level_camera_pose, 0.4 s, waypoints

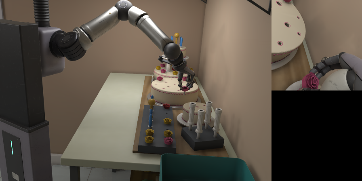R 239 398 1228, -1 100 0, 88 0 48, 24, tips 13 21 104, 20 58 105, 5 58 105, -8 36 47. Base. Camera 547, 1 32 95, 100 -3 0
R560600557499600500588500548024t500500500i500500500m500500500r500500500 B500500500

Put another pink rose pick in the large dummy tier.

R573597586499600500583500556009t501516496i499492498m500492497
